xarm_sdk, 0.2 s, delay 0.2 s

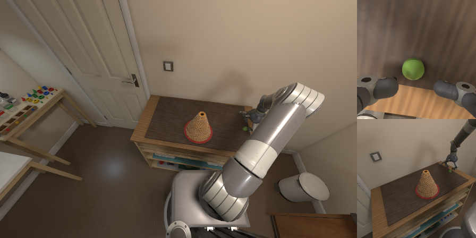R 567 -409 64, 4 0 -100, 100 1 4, 44, tips 0 -35 158, 30 124 157, 0 32 160, -30 125 157. Base. Camera 14 157 872, 61 0 -79, 0 -100 0
arm.set_servo_cartesian([567.3, -409.3, 64.1, 177.5, 0.2, 90.7])
arm.set_gripper_position(243)
arm.move_thumb(0.0, -34.7, 157.7)
arm.move_index(30.3, 124.3, 156.9)
arm.move_middle(0.0, 32.2, 160.2)
arm.move_ring(-30.3, 124.5, 156.9)
base.move(0.0, 0.0, 0.0)

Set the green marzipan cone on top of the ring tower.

arm.set_servo_cartesian([565.4, -409.5, 26.1, 177.5, 0.2, 90.7])
arm.set_gripper_position(244)
arm.move_thumb(0.0, -34.8, 157.5)
arm.move_index(30.3, 123.9, 157.2)
arm.move_middle(0.0, 32.3, 160.1)
arm.move_ring(-30.3, 124.6, 156.8)
base.move(0.1, 0.0, 0.0)
